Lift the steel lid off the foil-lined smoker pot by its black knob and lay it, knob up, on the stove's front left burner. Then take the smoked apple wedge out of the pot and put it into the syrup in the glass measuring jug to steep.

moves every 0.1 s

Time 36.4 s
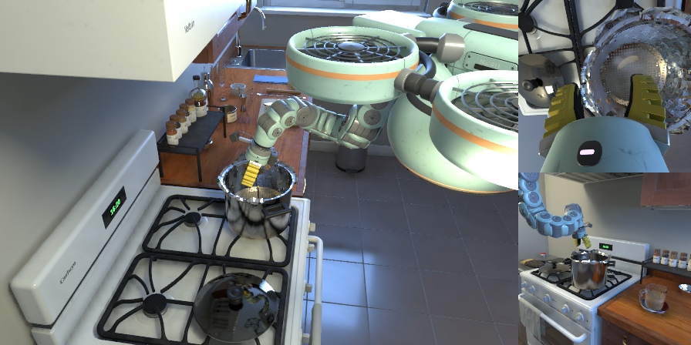C534 R494677513466594502512503599063e544640534

R516508551498522486504
R513506541498518489500
R510504529499513492500
R506503515500507495500
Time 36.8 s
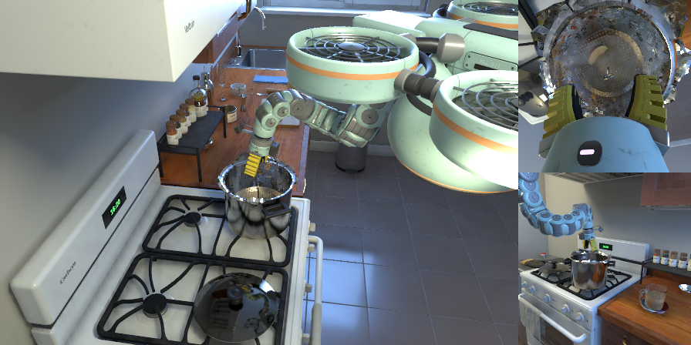C534 R500680531483598505539502592069e546639540

hold
hold
R499502500499507500500
R498503500498515500500
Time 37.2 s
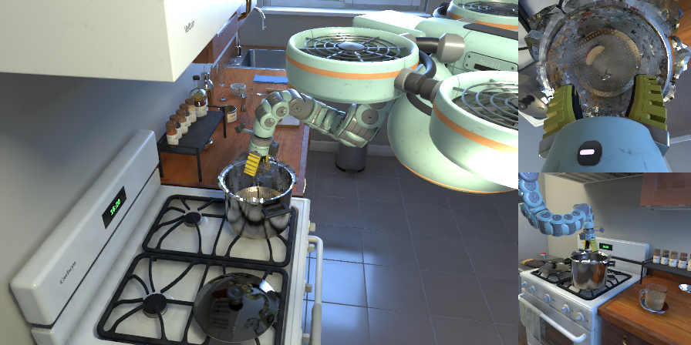C534 R500680531484599506546502589069e546639541

R497504500497523499500
R497505500497529499500
R496505501496532499500
R497505500496533499500
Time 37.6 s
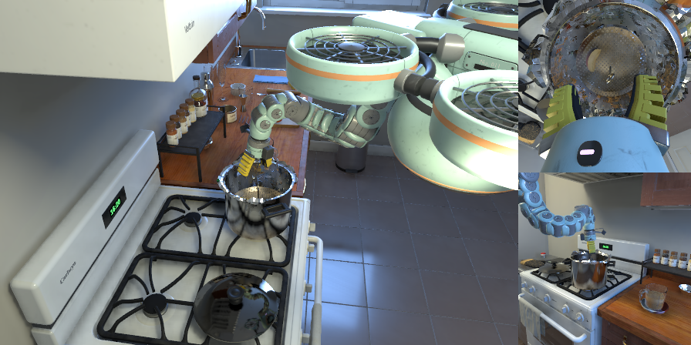C534 R498682532488599506578506562069e543641539

R496505500496533499500
R496505500497533499500
R496505501497533499500
R496505501497532499500
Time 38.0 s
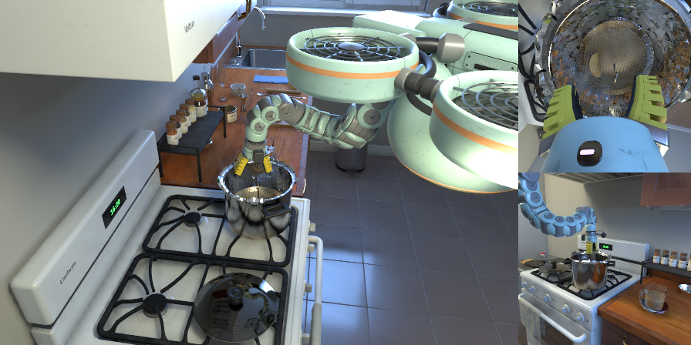C534 R497685532493600505598506519069e540642537

R496505501497532499500
R496505500497533499500
R496505500498533499500
R496505500499533499500
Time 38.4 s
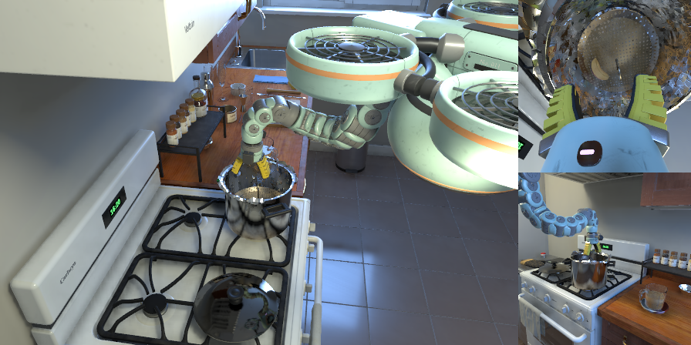C534 R495687532496600504596505471069e537643535

R496505500499533499500e494498497
R497505501499533499500e495496498
R497505501499533499500e495496497
R496505500499533499500
